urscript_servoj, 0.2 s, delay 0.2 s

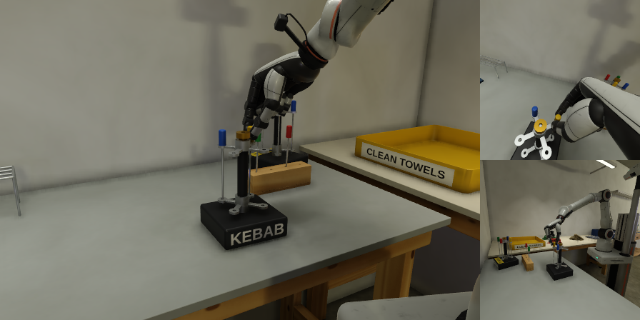R joints -9 7 112 39 36 -43, 614 227 224, -9 39 -92, 97 26 2, 2, tips 21 50 176, 22 82 178, 9 64 89, -14 61 79, -31 59 72. Torso joints 483. Camera -236 371 417, 95 -13 -30, -14 -99 1
servoj([-0.1587, 0.1202, 1.9622, 0.6731, 0.6277, -0.7468])
rq_move(252)
set_thumb([0.021, 0.050, 0.176])
set_index([0.022, 0.082, 0.178])
set_middle([0.009, 0.064, 0.089])
set_ring([-0.014, 0.061, 0.079])
set_little([-0.031, 0.059, 0.072])
set_torso([0.483])

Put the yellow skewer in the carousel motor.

servoj([-0.1575, 0.1188, 1.9638, 0.6736, 0.6281, -0.7486])
rq_move(248)
set_thumb([0.021, 0.049, 0.176])
set_index([0.022, 0.083, 0.179])
set_ring([-0.014, 0.060, 0.080])
set_little([-0.030, 0.059, 0.072])
